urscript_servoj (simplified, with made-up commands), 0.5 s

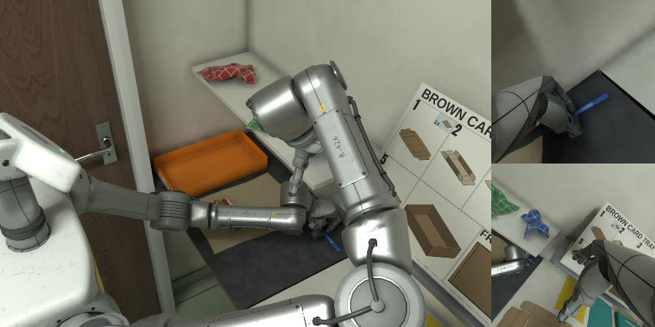R joints 101 56 -55 102 -100 99 -114, 567 -93 498, 0 0 -100, 100 0 0, 104, tips 9 -10 133, 25 112 135, 7 113 135, -11 113 131. L joints 45 12 -35 61 11 -61 41, 805 114 5, 3 0 -100, -100 1 -3, 0, tips 18 -40 121, 19 -62 123, 7 -48 70, -11 -45 61. Torso joints 736. Base. Camera 96 -624 1108, 39 67 -64, 86 -51 -1
right: servoj([1.7582, 0.9846, -0.9608, 1.7807, -1.7467, 1.7204, -1.9962])
right: rq_move(0)
right: set_thumb([0.009, -0.010, 0.133])
right: set_index([0.025, 0.112, 0.135])
right: set_middle([0.007, 0.113, 0.135])
right: set_ring([-0.011, 0.113, 0.131])
left: servoj([0.7878, 0.2057, -0.6090, 1.0674, 0.1861, -1.0601, 0.7175])
left: rq_move(255)
left: set_thumb([0.018, -0.040, 0.121])
left: set_index([0.019, -0.062, 0.123])
left: set_middle([0.007, -0.048, 0.070])
left: set_ring([-0.011, -0.045, 0.061])
set_torso([0.736])
set_base([0.000, 0.000, 0.0000])

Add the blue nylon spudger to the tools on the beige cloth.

left: servoj([0.7787, 0.2270, -0.5920, 1.1486, 0.1940, -1.1243, 0.7068])
left: rq_move(254)
left: set_thumb([0.018, -0.044, 0.121])
left: set_index([0.020, -0.058, 0.122])
left: set_middle([0.007, -0.047, 0.070])
